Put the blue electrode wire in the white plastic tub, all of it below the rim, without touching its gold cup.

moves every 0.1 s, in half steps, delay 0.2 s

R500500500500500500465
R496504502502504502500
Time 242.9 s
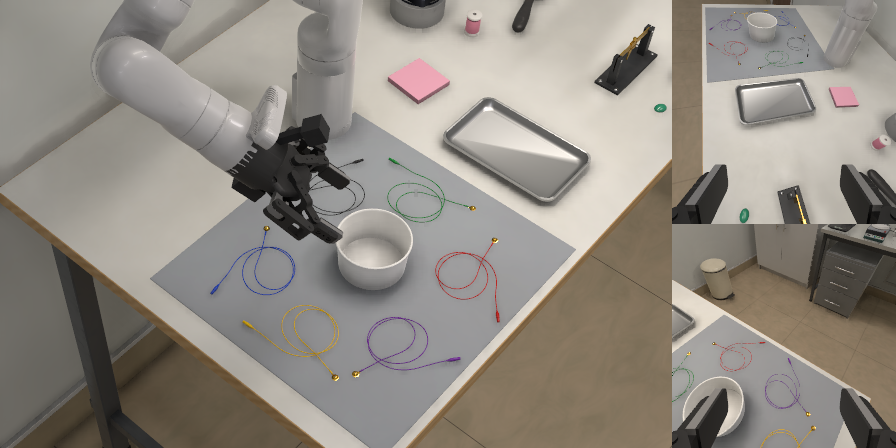C550 R510764475578562489489496401085e480667537 L636771598433566466445488583086e652667673

R490512506506512504500
R480524514514526510500
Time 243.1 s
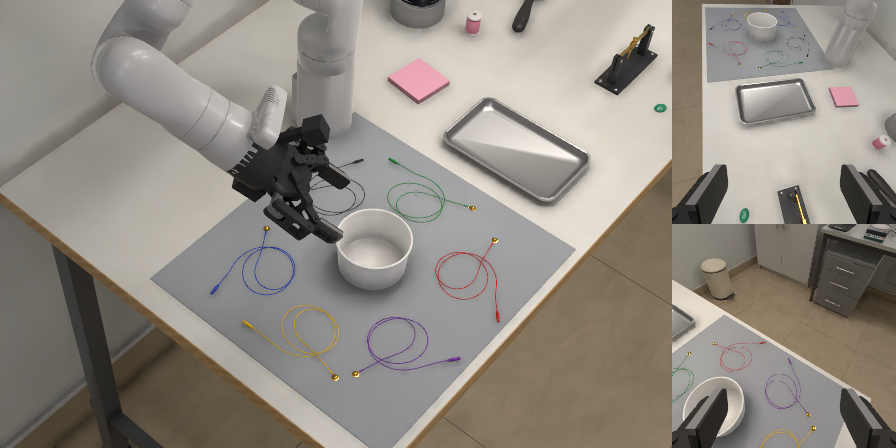C550 R510764475578562489488497401085e480667537 L636771598433566466445488583086e652667673

R471540525522542515500
R463548531526552519500
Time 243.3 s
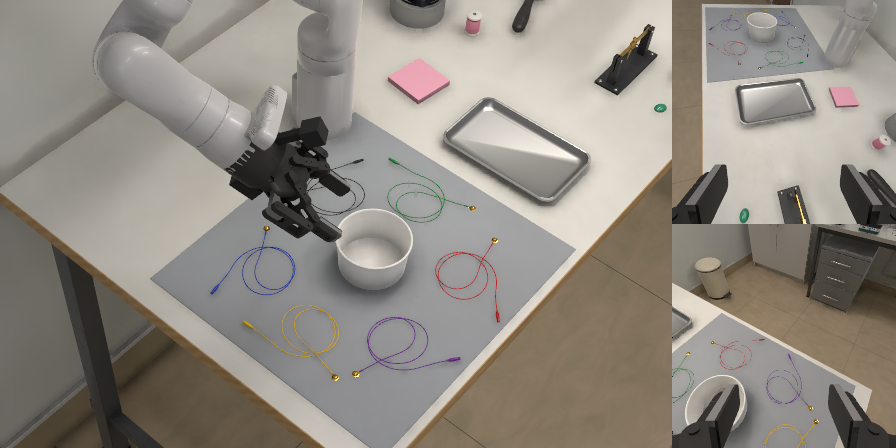C550 R508767476574565485479501402051e481665539 L636771598433566466445487583086e652667673

R459552535530556519500
R457552535530556521500e549478539
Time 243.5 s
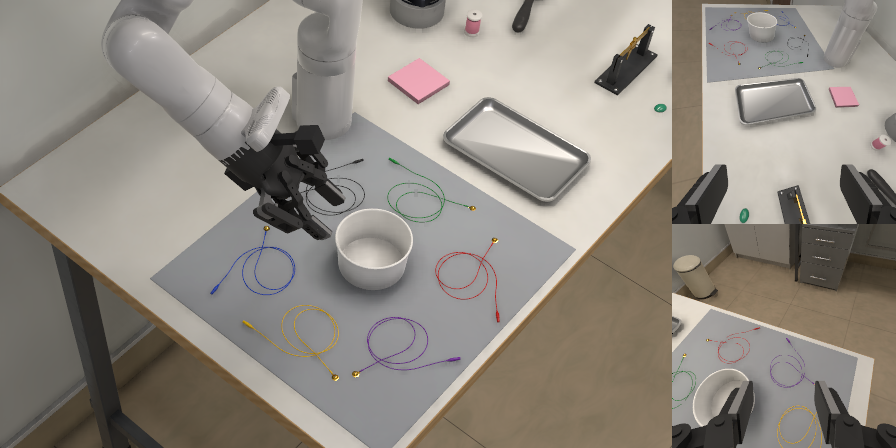C550 R504772479566572478460509409050e485662544 L636771598433566466445487583086e652667673

R459550535530554521500e559482527
R461548533528552521500e560488517
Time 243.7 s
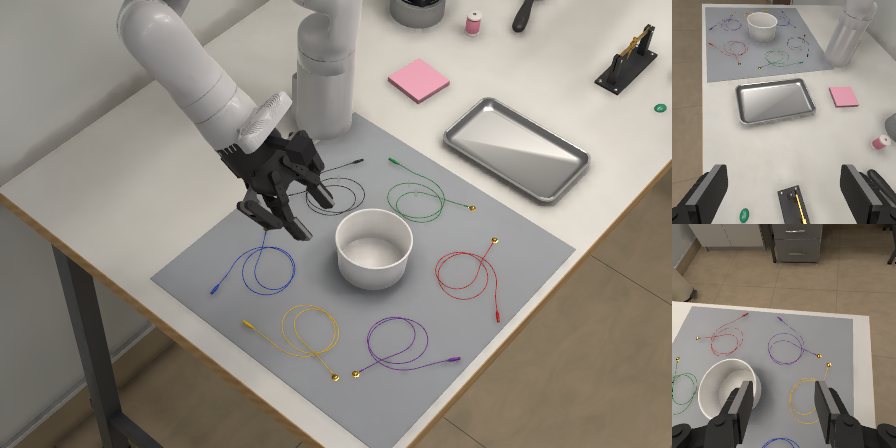C550 R499778483556579474441516421050e490660548 L636771598433566466445488583086e652667673

R463546531526550521500e558492507
R467544531526546519500e554496499
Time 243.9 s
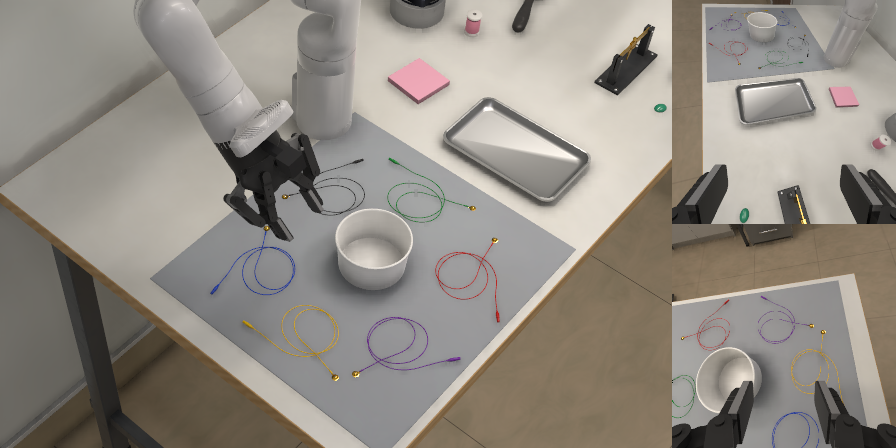C550 R495782486547584473429519432050e493659549 L636771598433566466445488583086e652667673

R467542529526546517500e552502489
R467544529526544519500e555508477
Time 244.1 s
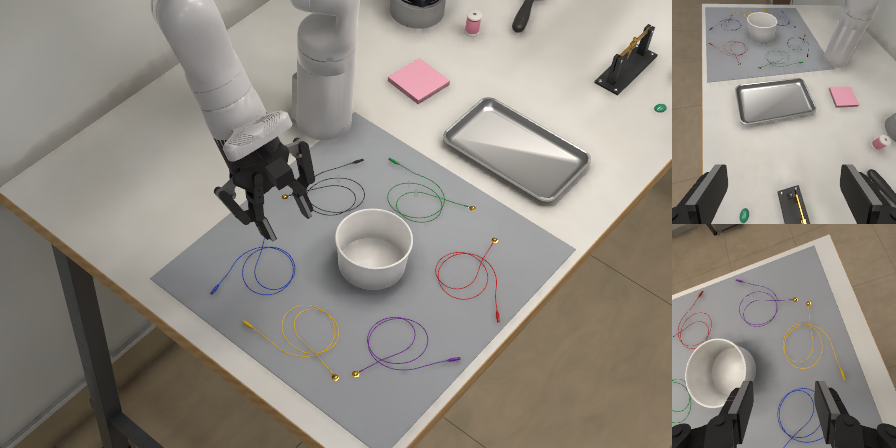C550 R491787490536589474416519449050e499659549 L636771598433566466445488583086e651667673

R465546531526546519500e567516460
R465548533526548519500e581528440
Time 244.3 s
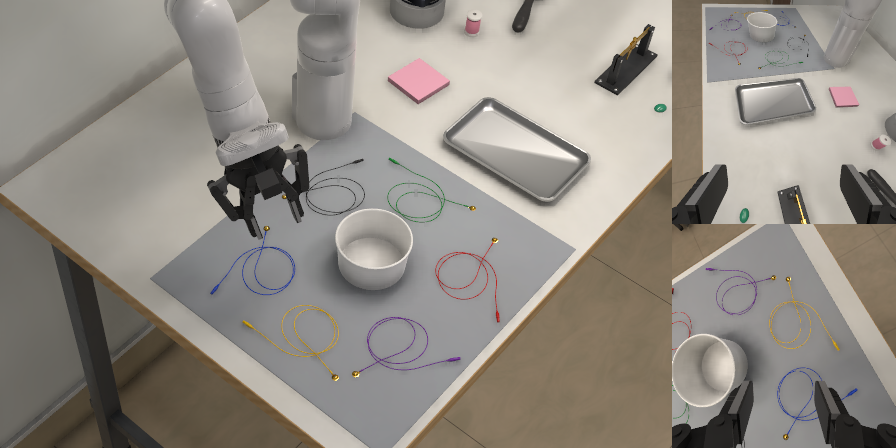C550 R487793494524595479406517471050e507659547 L636771598433566466445488583086e652667673

R463546531528548519500e584540428
R467542529526544519500e574546428
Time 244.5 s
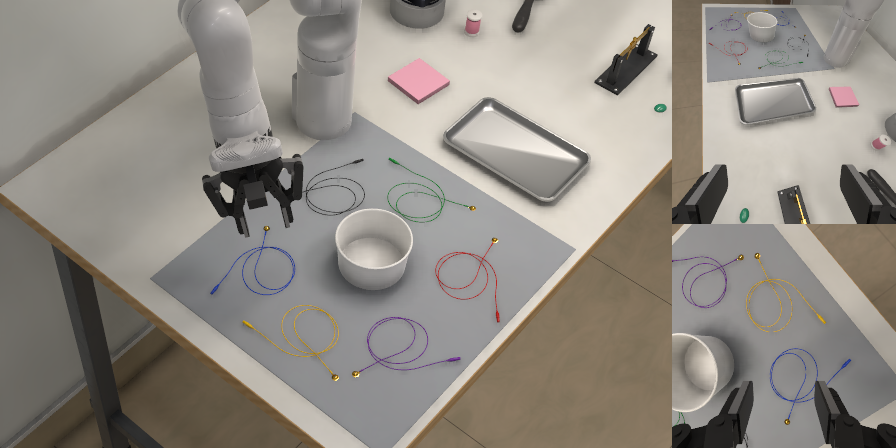C550 R483798497514598484401513491050e515662541 L636771598433566466445488583086e652667673

R473536525522536515500e555542441
R482526518516524510500e531528459
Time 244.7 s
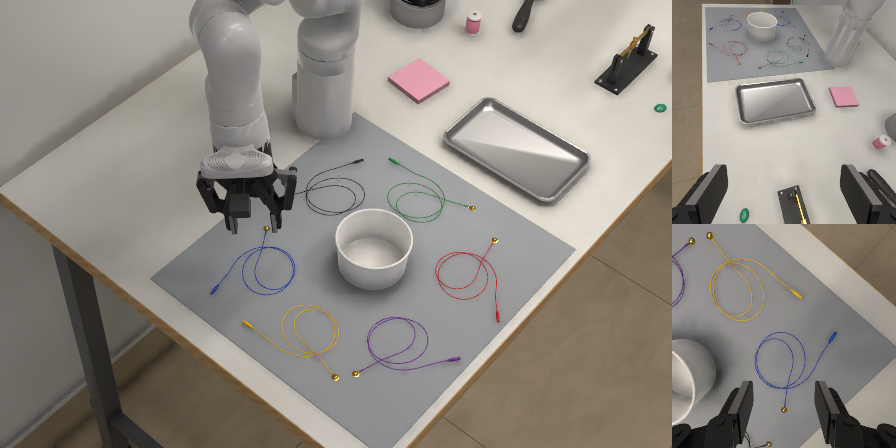C550 R479803501506600493401506509050e523667533 L636771598433566466445488583086e651667673

R490514508508514506500e514514480
R496506502
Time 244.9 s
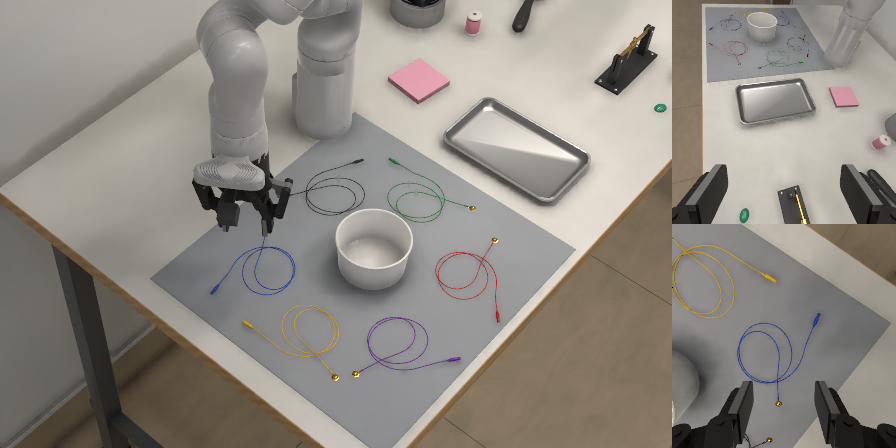C550 R477806503502600498402502520050e526670528 L636771598433566466445488583086e652667673

hold
hold
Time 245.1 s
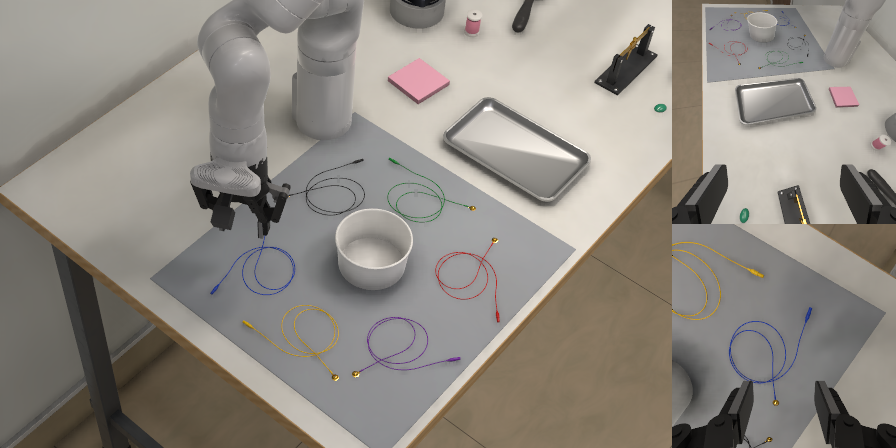C550 R476806503500600500403501522050e526671527 L636771598433566466445488583086e652667673

R502520502
R502542506500502500500
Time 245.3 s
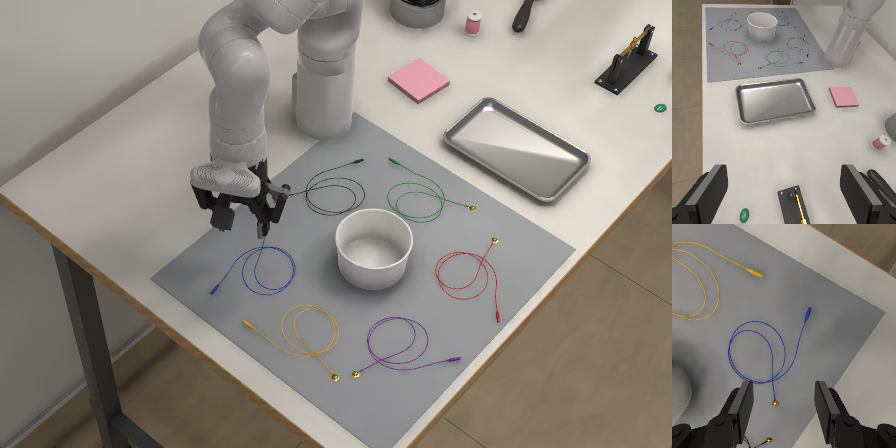C550 R476806503500600500402500522050e526671527 L636771598433566466445488583086e652667673

R500558508
R500564506
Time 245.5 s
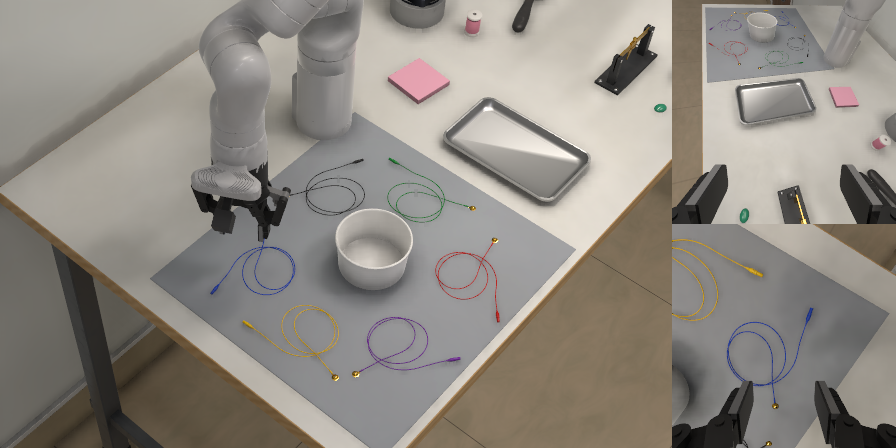C550 R476811504500600500403500523050e525673524 L636771598433566466445488583086e652667673

R502560508500502500500
R502548506
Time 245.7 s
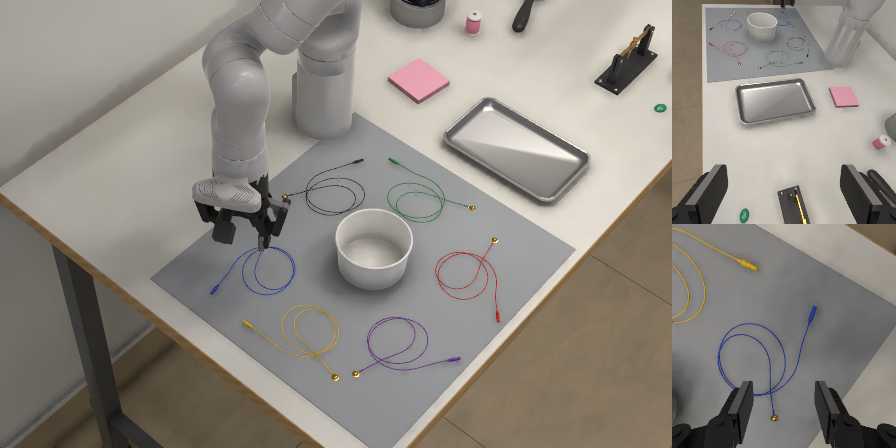C550 R476818504500600500403500523050e522676518 L636771598433566466445488583086e652667673

R500534502
R500524502
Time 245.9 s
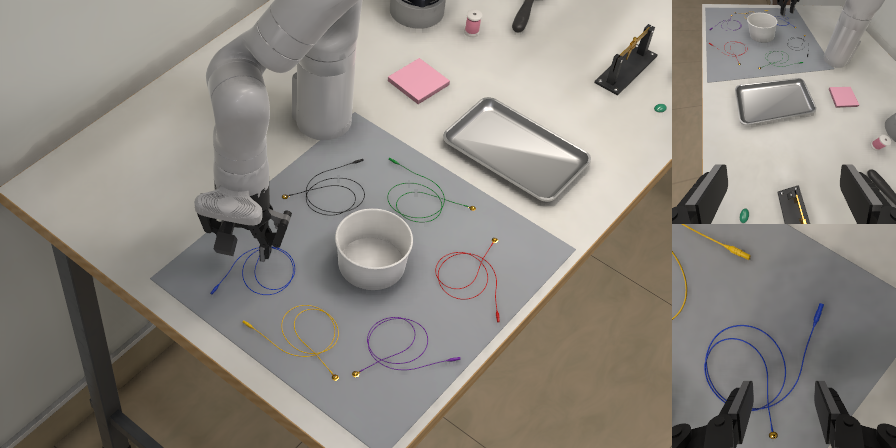C550 R477823505500600500403500524050e521678516 L636771598433566466445488583086e652667673

R500516500
R500510500
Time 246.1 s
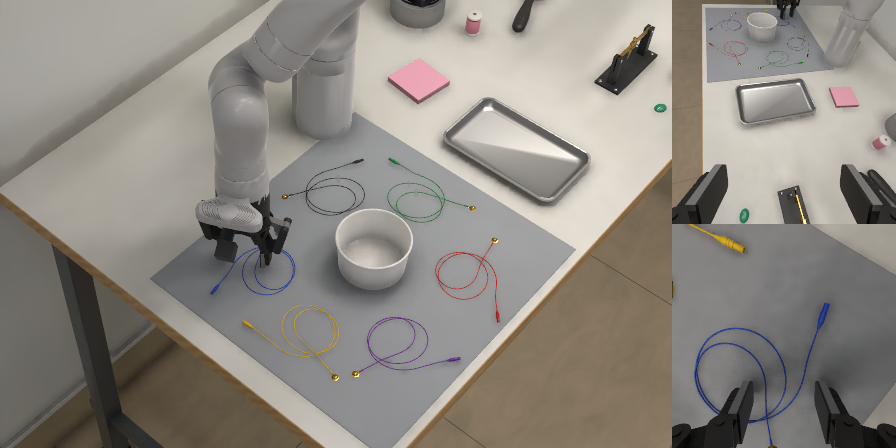C550 R477827505500600500403500524050e518680512 L636771598433566466445488583086e652667673

R500506500
hold
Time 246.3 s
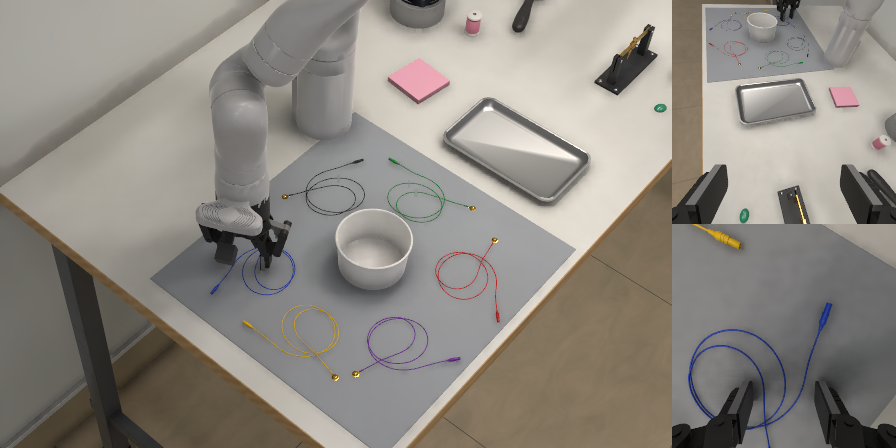C550 R477828505500600500403500524051e518681511 L636771598433566466445488583086e652667673

hold
R500502500
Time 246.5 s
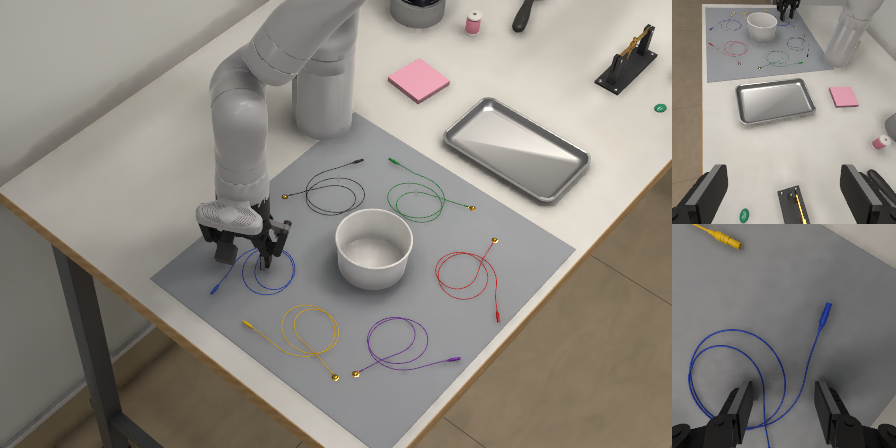C550 R477828505500600500403500524051e518681511 L636771598433566466445488583086e652667673

R500500500500500500490
R500500500500500500460
R502500498500500500460
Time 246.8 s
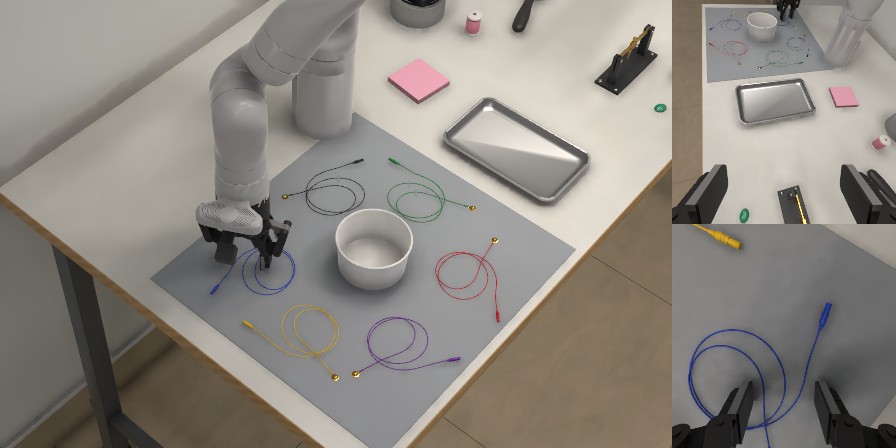C550 R477827505500600500403500524050e518681511 L636771598433566466445488583086e652667673

R502504498500500500474
hold
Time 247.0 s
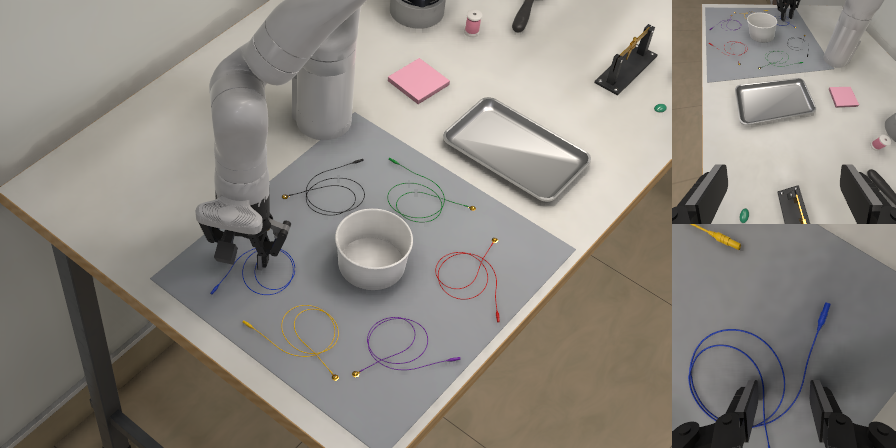C550 R476827505500600500403500524024e518680512 L636771598433566466445488583086e652667673

R502506500500500500497
hold
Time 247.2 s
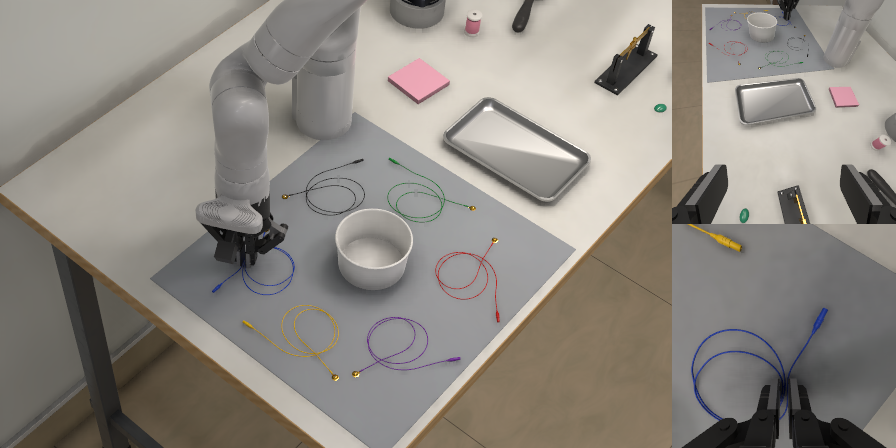C550 R477827505500600500403500524007e518680512 L636771598433566466445488583086e652667673

R500506500500500500507
hold
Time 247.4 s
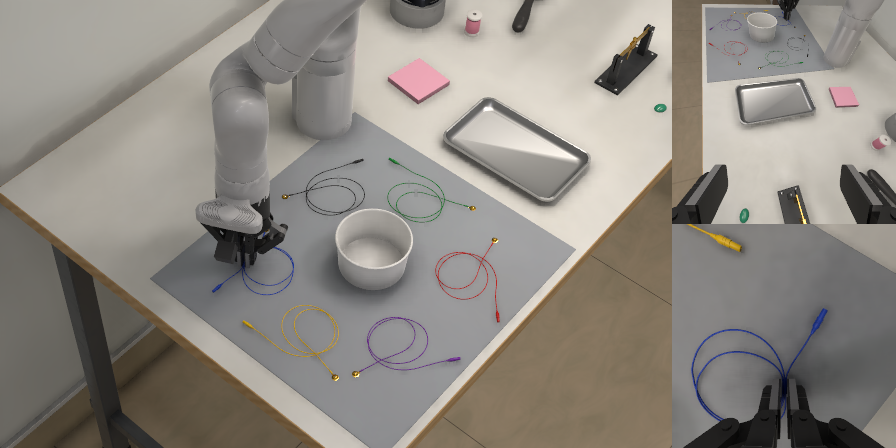C550 R477827505500600500403500524001e518680512 L636771598433566466445488583086e652667673

hold
R500506500500498500495
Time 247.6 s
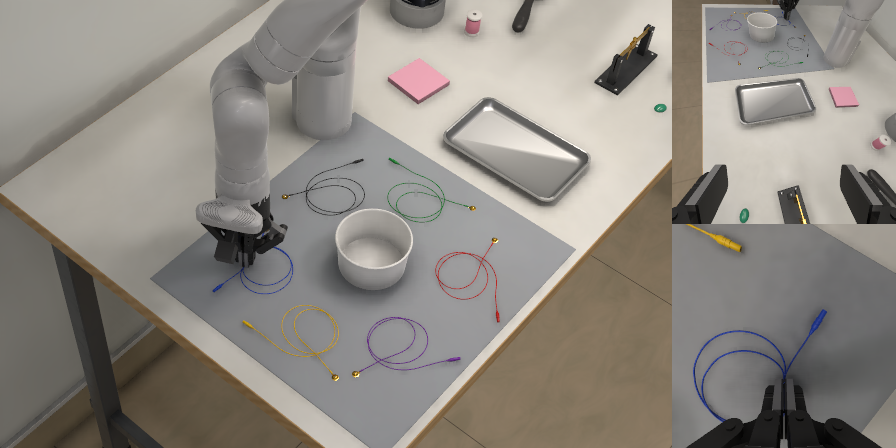C550 R477827505500600500403500524001e518680512 L636771598433566466445488583086e652667673

hold
hold
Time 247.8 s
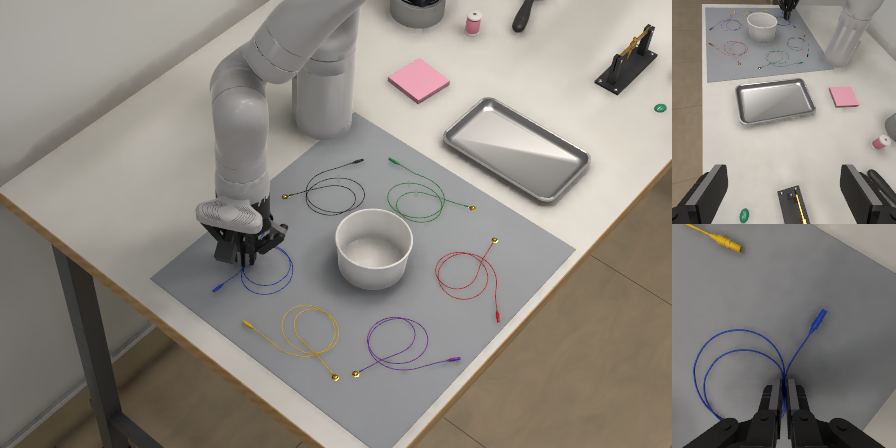C550 R477827505500600500403500524005e518680512 L636771598433566466445488583086e652667673

hold
hold
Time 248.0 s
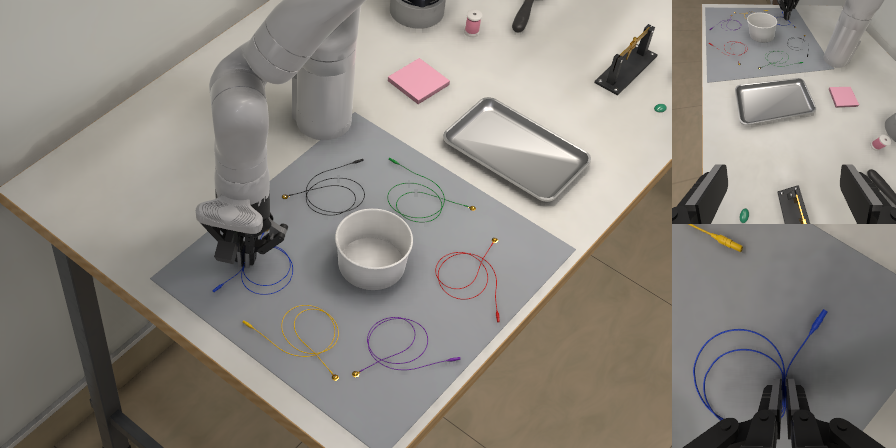C550 R477827505500600500403500524001e518680512 L636771598433566466445488583086e652667673

hold
hold
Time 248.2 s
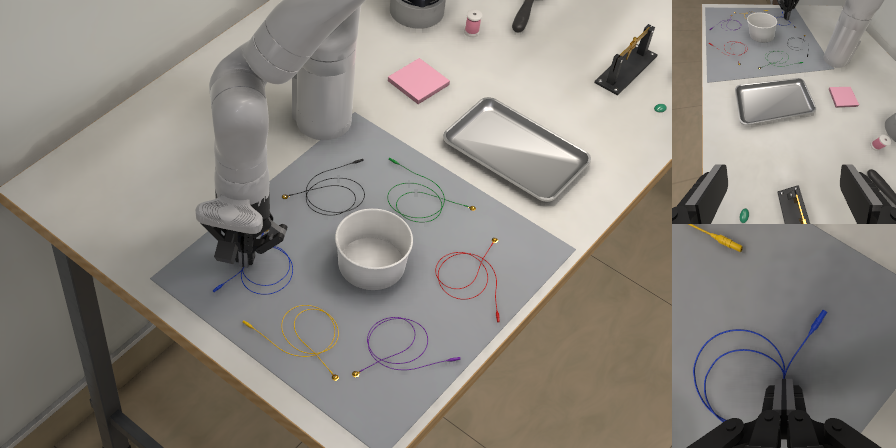C550 R477827505500600500403500524000e518680512 L636771598433566466445488583086e652667673

hold
R502504500
R502496500
R502484500e514496510
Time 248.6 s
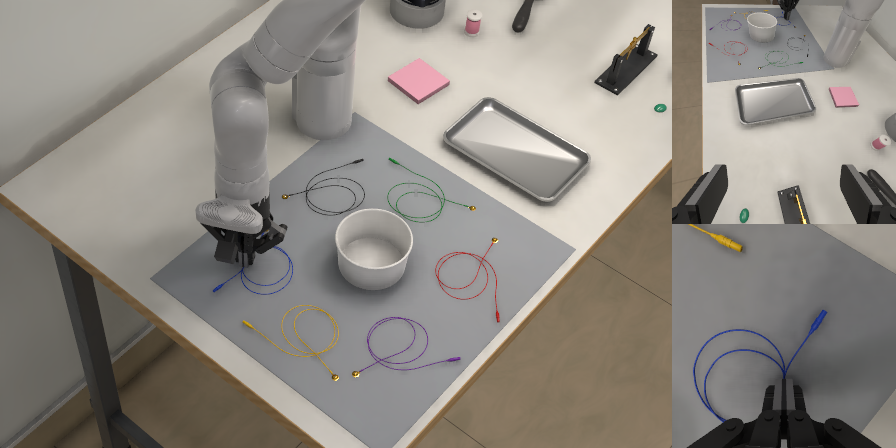C550 R477827505500600500403500524000e518680512 L636771598433566466445488583086e652667673

R500464500
R500444498
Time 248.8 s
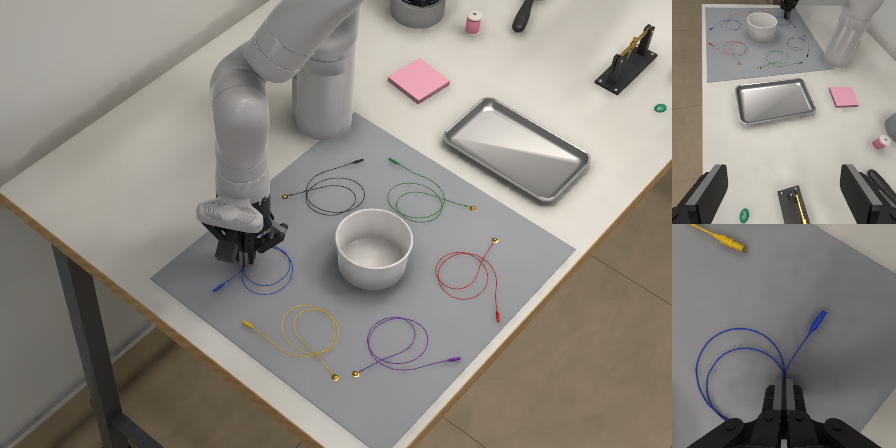C550 R477825505500600500403500524000e519680513 L636771598433566466445487583086e652667673

R506426498
R514414500
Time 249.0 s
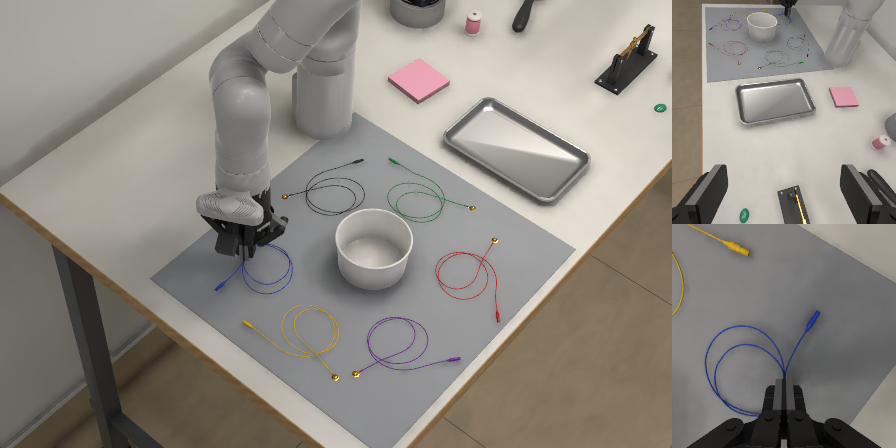C550 R477819505500600499403500524000e522676518 L636771598433566466445487583086e652667673

R528408499e546460585
R542410499e548464591
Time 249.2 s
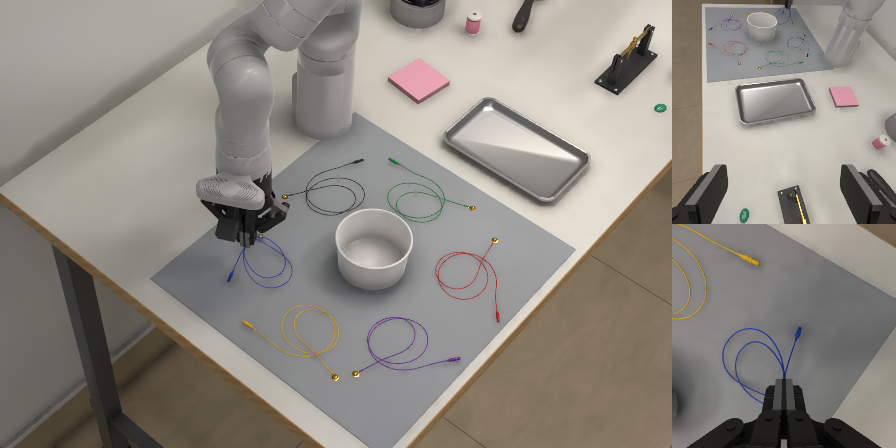C550 R478810505500600499403500524000e526671527 L636771598433566466445487583086e652667673

R556418501e544470593
R564426499
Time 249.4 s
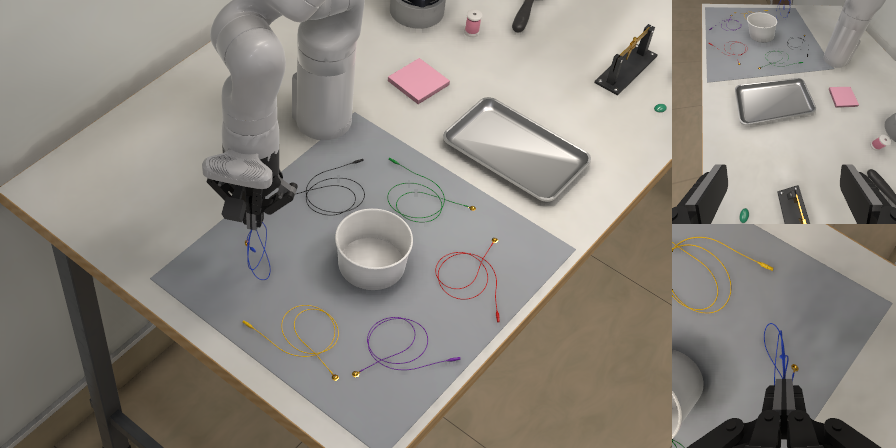C550 R483800505500600499403500524000e531666538 L636771598433566466445487583086e652667673

R576440500
R584452500
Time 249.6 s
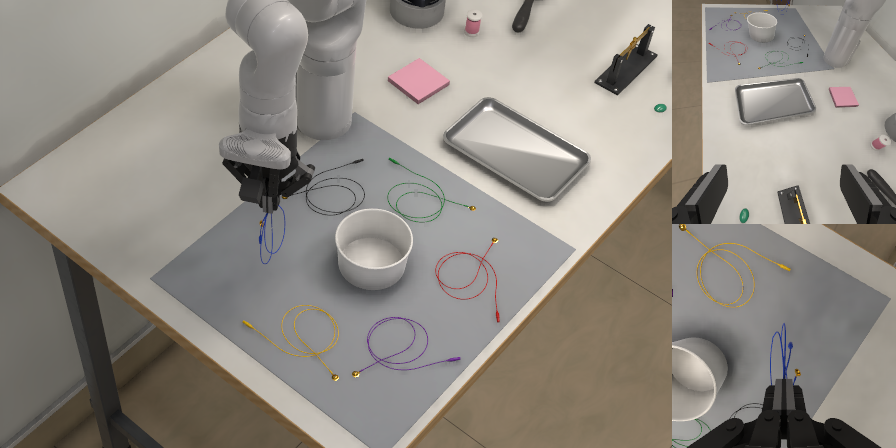C550 R490791505500600499403500524000e535663549 L636771598433566466445487583086e652667673

R588466500
R590476498e539504547
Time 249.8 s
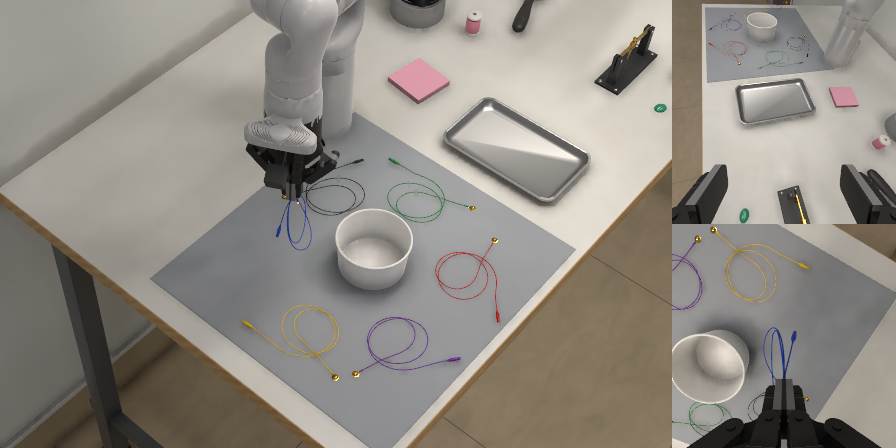C550 R499786505500600499403500524000e537661558 L636771598433566466445487583086e652667673

R588488500
R582496500
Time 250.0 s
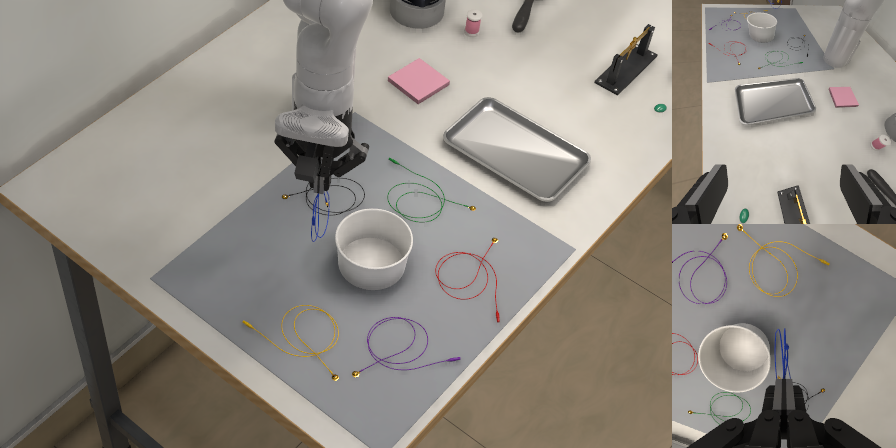C550 R508783504500600499403500524000e541662563 L636771598433566466445487583086e652667673

R570498500
R556500501
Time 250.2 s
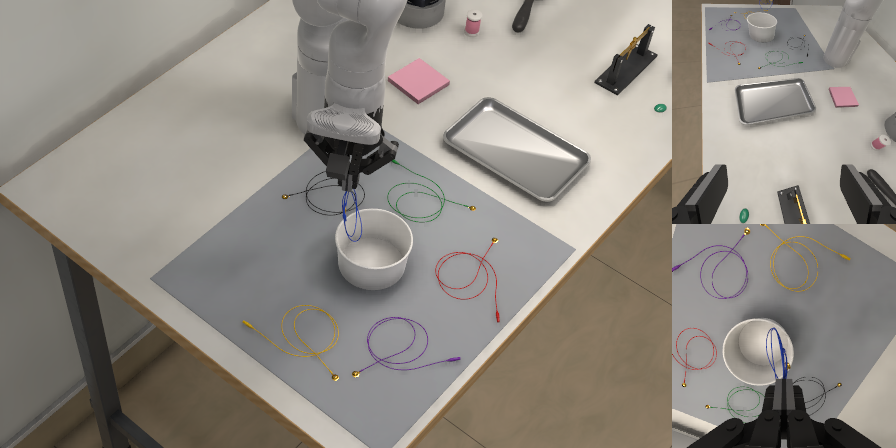C550 R517782504500600500403500524000e545663567 L636771598433566466445487583086e652667673

R538500499
R524500499
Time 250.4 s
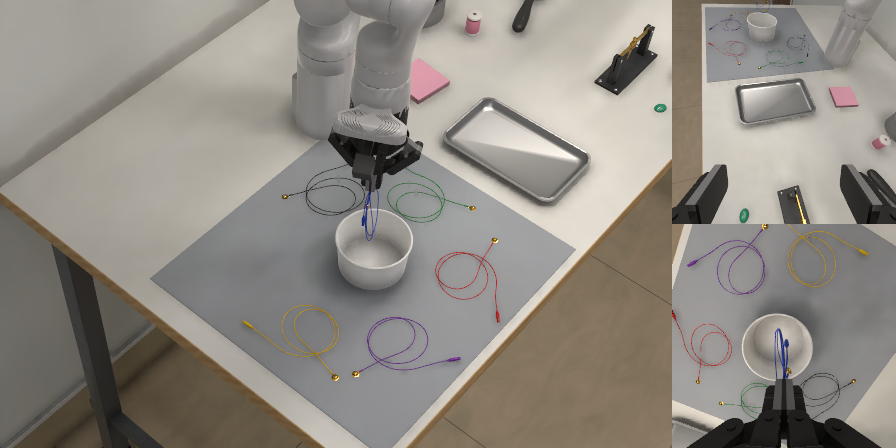C550 R522782504499600500403500524000e547663568 L636771598433566466445487583086e652667673

R512500500
hold
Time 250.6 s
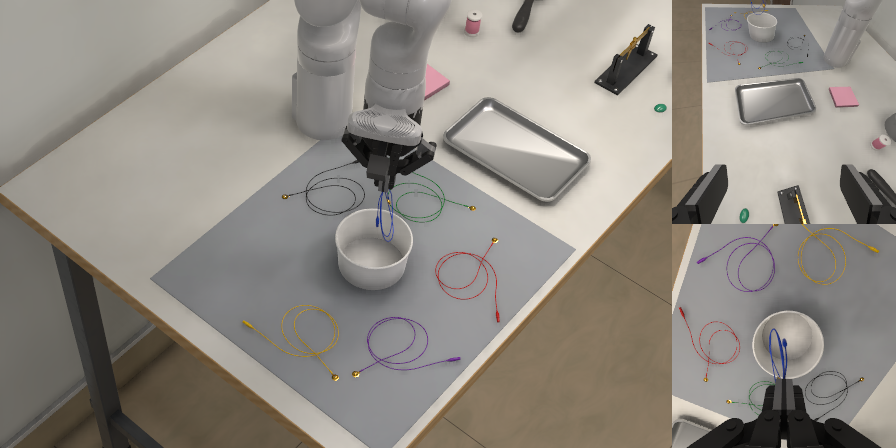C550 R526782504499600500403500524000e550664569 L636771598433566466445487583086e652667673

hold
hold
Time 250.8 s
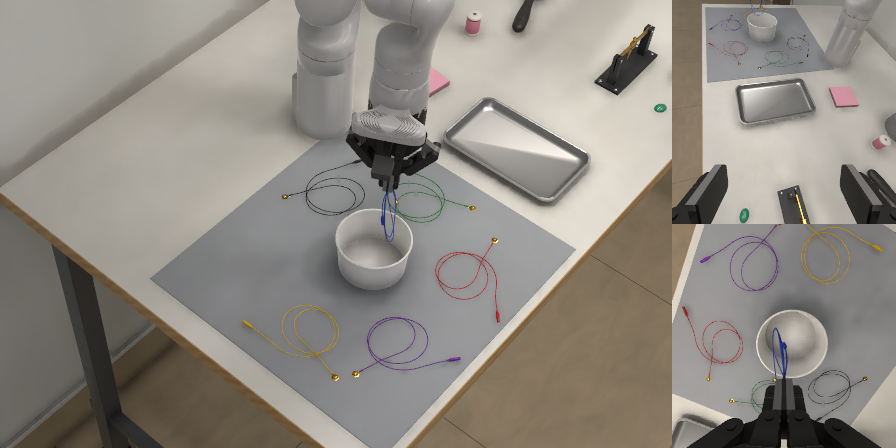C550 R527782504500600500403500524000e550664569 L636771598433566466445488583086e652667673

hold
hold
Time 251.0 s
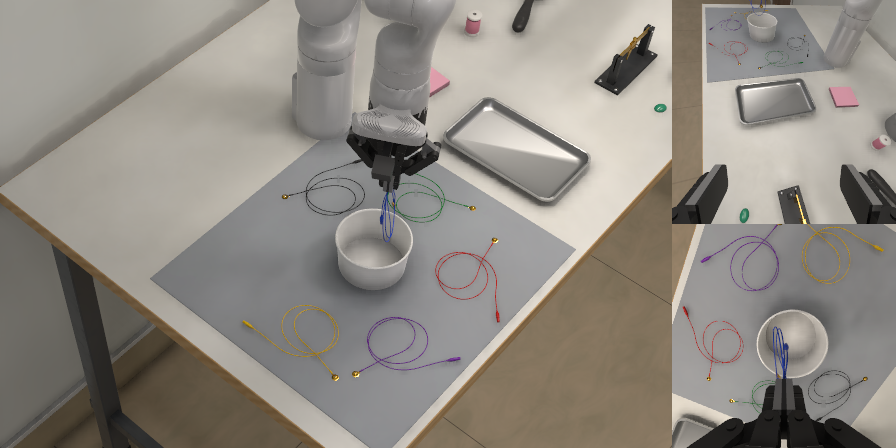C550 R527782504500600500403500523000e550664569 L636771598433566466445488583086e652667673

hold
hold
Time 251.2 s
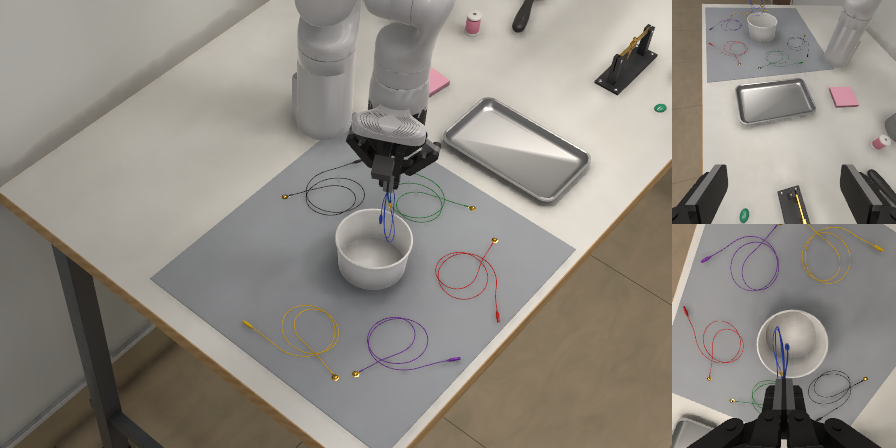C550 R527782504500600500403500523000e550664569 L636771598433566466445488583086e652667673

R498514504
R498530506
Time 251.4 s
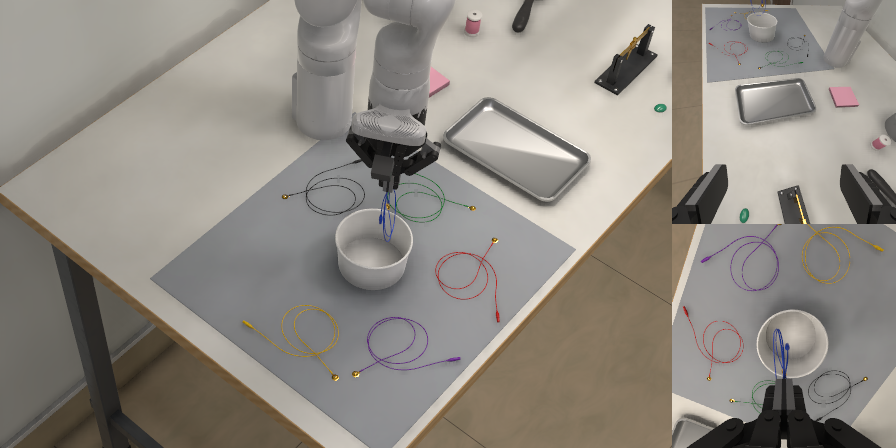C550 R527782504500600500403500524000e550664569 L636771598433566466445488583086e652667673

R496548508e519514474
R498560506e525518463
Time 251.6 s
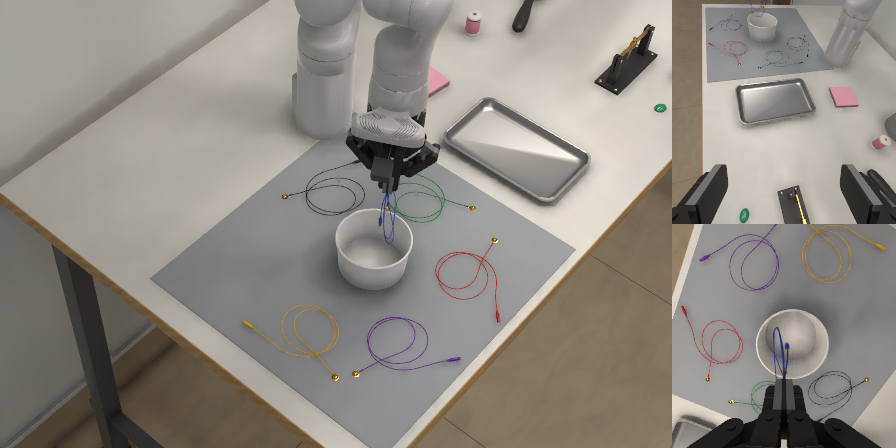C550 R527786505500600500403500523000e550665568 L636771598433566466445488583086e652667673

R500566504e523520457
R500564500e521522456
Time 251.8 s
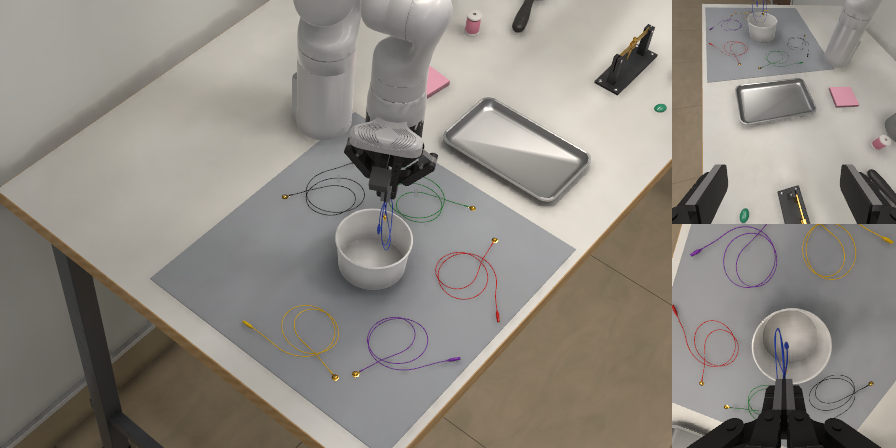C550 R526791506500600500403500523000e552666566 L636771598433566466445488583086e652667673

R496558500
R490552502
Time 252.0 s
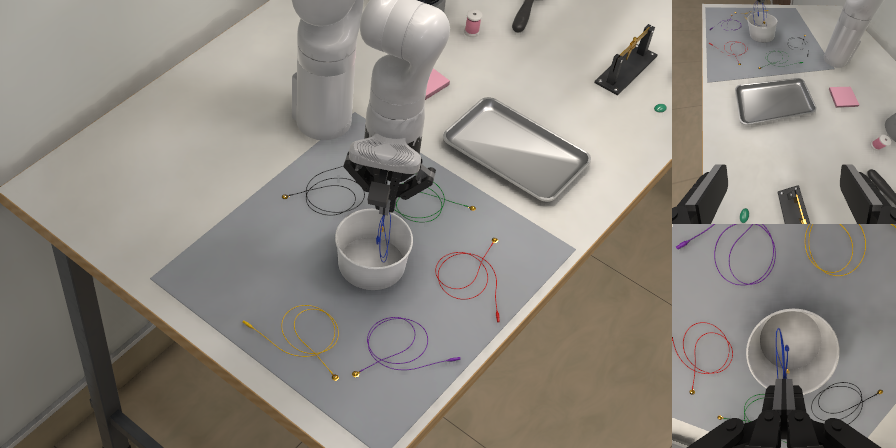C550 R526800506500600500403500523000e556670558 L636771598433566466445488583086e652667673

R480546504
R476542507
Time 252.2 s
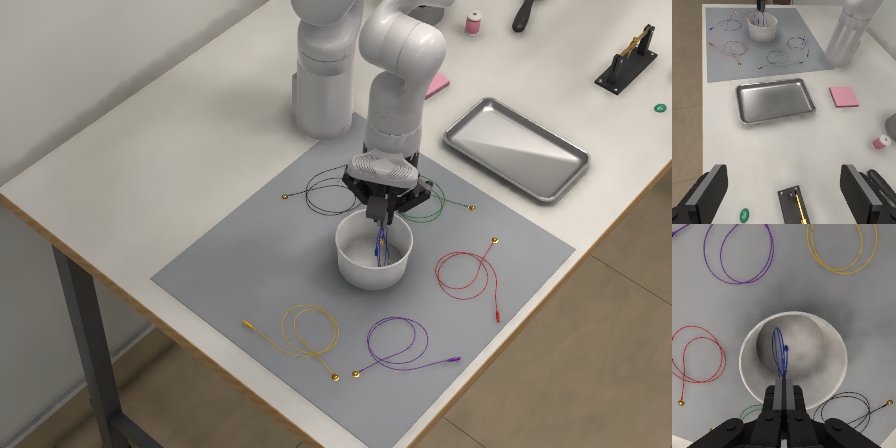C550 R525806506500600500403500523000e557672553 L636771598433566466445488583086e652667673

R478534506
R482528504
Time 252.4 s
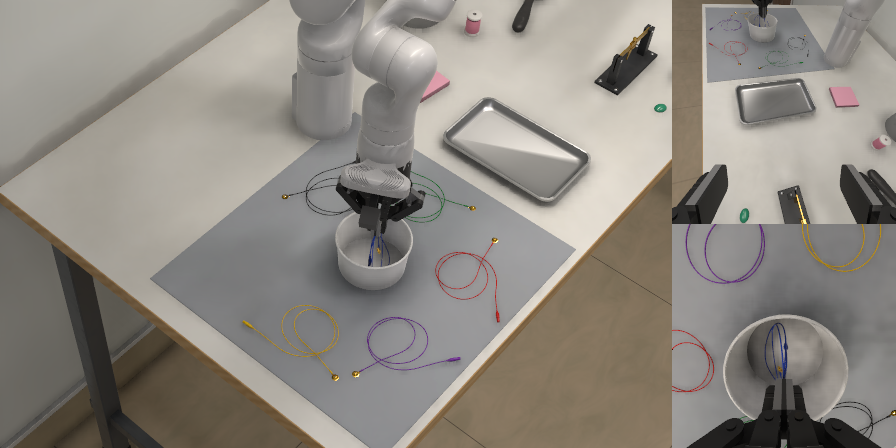C550 R523811507500600500403500523000e557673548 L636771598433566466445488583086e652667673

R488520504
R494512502
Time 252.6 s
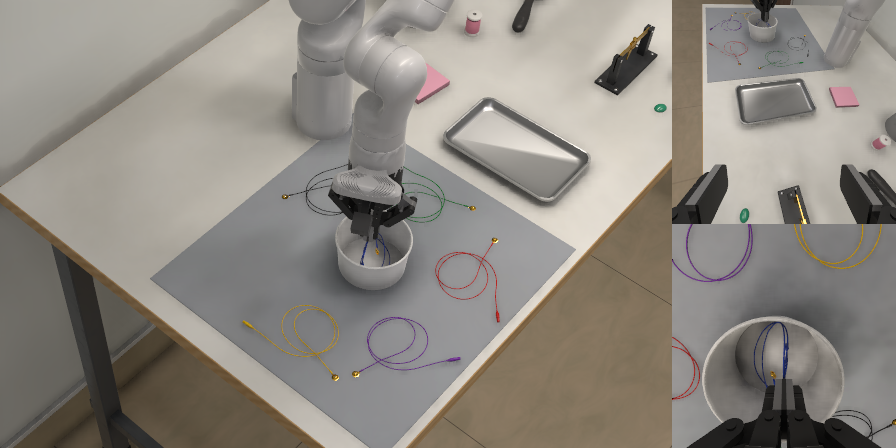C550 R521813507500600500403500523000e556674546 L636771598433566466445488583086e652667673

R498506500
hold
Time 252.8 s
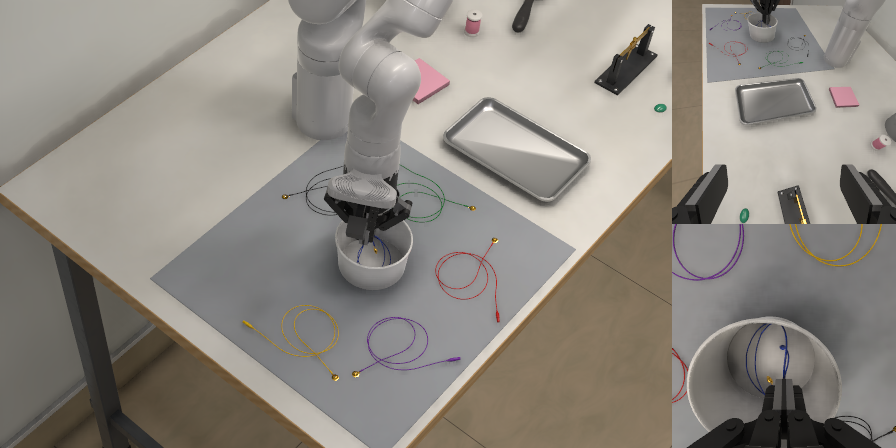C550 R520816507500600500403500523000e555674543 L636771598433566466445488583086e652667673

R500500500
hold
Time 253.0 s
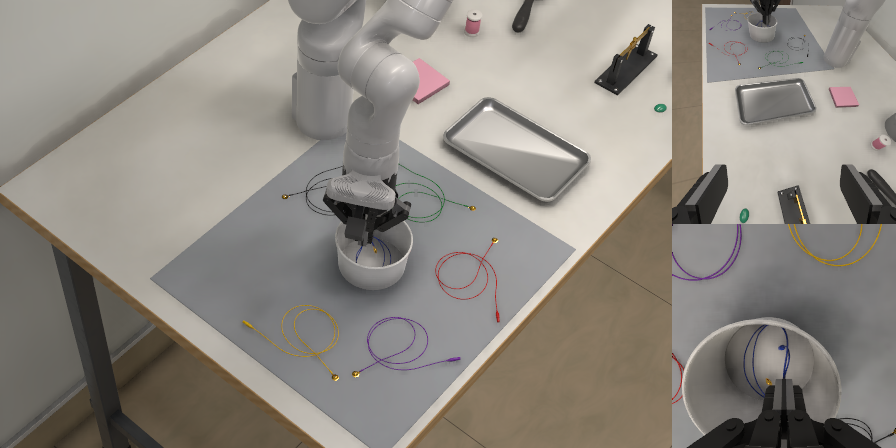C550 R520816507500600500403500523000e555675542 L636771598433566466445488583086e652667673

hold
hold
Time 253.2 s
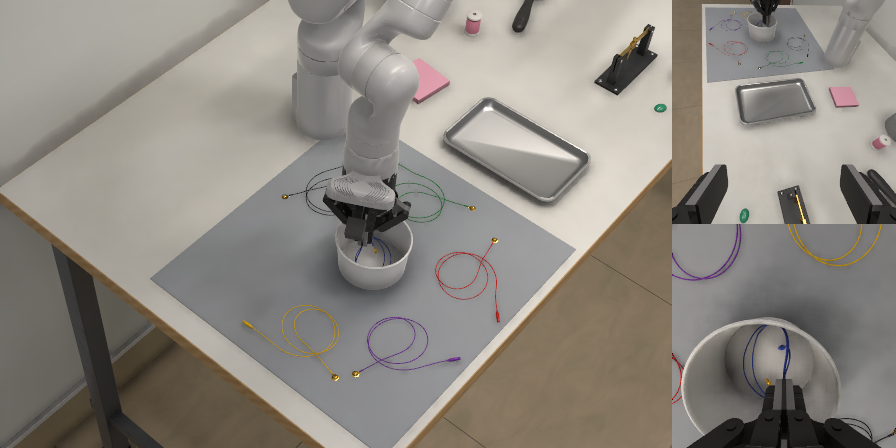C550 R520816507500600500403500523000e555675542 L636771598433566466445488583086e652667673

hold
R500500500500500500518
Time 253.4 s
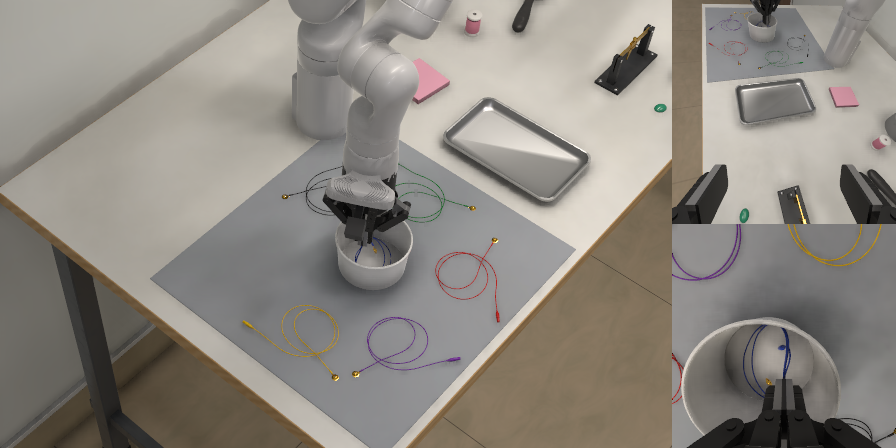C550 R520816507500600500403500524000e555675542 L636771598433566466445487583086e652667673

hold
hold
